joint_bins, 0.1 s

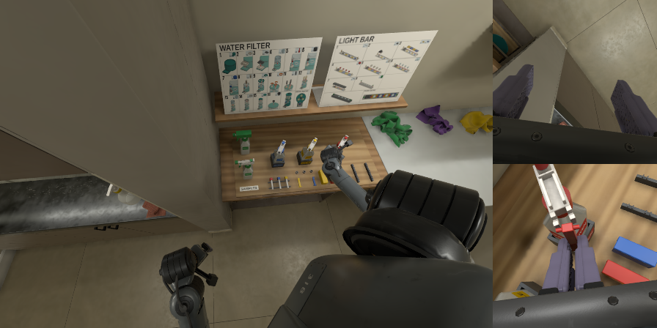R joints -28 18 29 81 26 -51 -122, 135 -724 1022, -10 -70 -71, -99 14 0, 9. L joints -10 7 -30 120 2 -107 29, 310 91 1148, 0 0 -100, 0 100 0, 94. Torso joints 774. Base. Head -50 65. Camera 199 -47 1885, 28 -33 -90, -77 -64 0

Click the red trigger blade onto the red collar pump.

129 129 129 127 127 128 128 1 128 128 128 128 128 128 128 255 128 128 128 128 128 128
